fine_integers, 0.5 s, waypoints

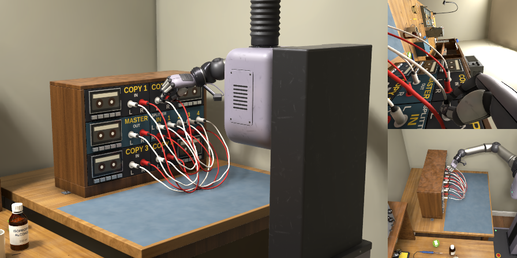R 608 -185 1067, 61 32 -72, 0 91 41, 1, tips 13 30 104, 14 49 105, 5 37 59, -8 34 53. Base. Camera -802 1023 1334, 71 -68 -19, -69 -72 0
60795,-18490,106655,1827,24361,5177,51,1277,2985,10365,1355,4891,10471,514,3702,5942,-818,3366,5296,0,0,0

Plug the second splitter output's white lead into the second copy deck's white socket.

61959,-18664,106863,1811,24340,5176,0,2057,7102,7419,2438,804,6962,518,3711,5524,-817,3366,4951,6,0,0
